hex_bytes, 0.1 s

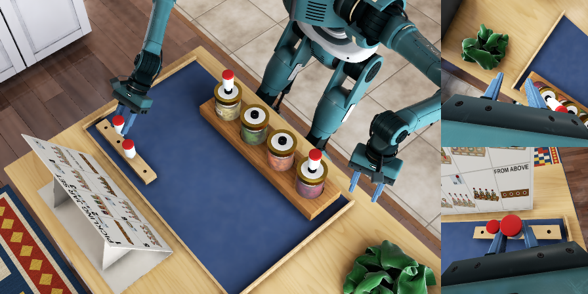R -331 1382 981, -45 70 -55, -77 1 63, 31. L 318 1236 674, -13 97 -23, -87 0 49, 46. Base. Camera 1497, -2 84 55, 100 2 0

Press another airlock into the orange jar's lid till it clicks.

80F71A73A82D7F67B8D4F80080080080080080093D800800800
